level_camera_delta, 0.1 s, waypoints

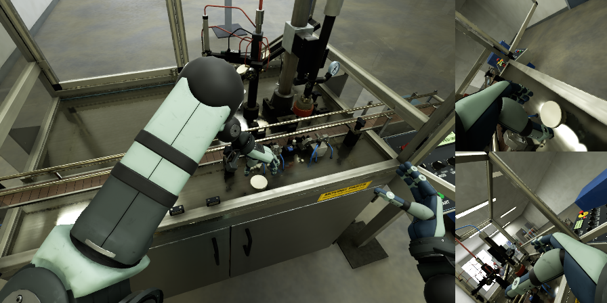R 328 372 260, -58 -17 80, 81 -4 58, 81, tips 13 -10 103, 18 89 104, 3 90 105, -11 90 102. L 98 563 420, 1 100 -1, -100 1 -8, 68, tips 13 1 105, 18 -80 105, 3 -79 105, -10 -81 102. Camera 623, 0 74 67, 100 0 0

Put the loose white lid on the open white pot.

R500500500500500500500 L501534498500499500499t500499500i500500500m500499500r500500500
